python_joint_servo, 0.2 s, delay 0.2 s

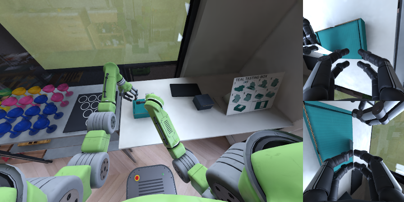R joints -25 -20 53 93 14 -101 51, 562 -52 919, 71 1 -71, 71 1 71, 0, tips 18 -6 146, 18 6 146, -18 6 146, -18 -6 145. L joints -4 28 48 33 80 -144 -32, 609 69 899, -9 -36 -93, 17 91 -37, 20, tips 18 18 146, 18 -18 147, -18 -18 147, -18 18 147. Torso joints 641. Base. Head -7 52. Camera 108 -9 1481, 61 -7 -79, -12 -99 0
right.servo_j([-0.444, -0.341, 0.919, 1.619, 0.239, -1.759, 0.889])
right.gripper.move(0.000)
right.move_thumb(0.018, -0.006, 0.146)
right.move_index(0.018, 0.006, 0.146)
right.move_middle(-0.018, 0.006, 0.146)
right.move_ring(-0.018, -0.006, 0.145)
left.servo_j([-0.069, 0.487, 0.834, 0.570, 1.398, -2.512, -0.561])
left.gripper.move(0.020)
left.move_thumb(0.018, 0.018, 0.146)
left.move_index(0.018, -0.018, 0.147)
left.move_middle(-0.018, -0.018, 0.147)
left.move_ring(-0.018, 0.018, 0.147)
torso.move(0.641)
base.move(0.000, 0.000, 0.000)
head.move(-0.119, 0.902)

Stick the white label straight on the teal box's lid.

right.servo_j([-0.450, -0.373, 0.883, 1.633, 0.203, -1.691, 0.879])
right.move_thumb(0.018, 0.006, 0.140)
right.move_index(0.018, -0.014, 0.136)
right.move_middle(-0.018, -0.014, 0.136)
right.move_ring(-0.018, 0.009, 0.139)
left.servo_j([-0.118, 0.517, 0.794, 0.557, 1.381, -2.422, -0.531])
left.move_ring(-0.018, 0.018, 0.146)
head.move(-0.117, 0.901)
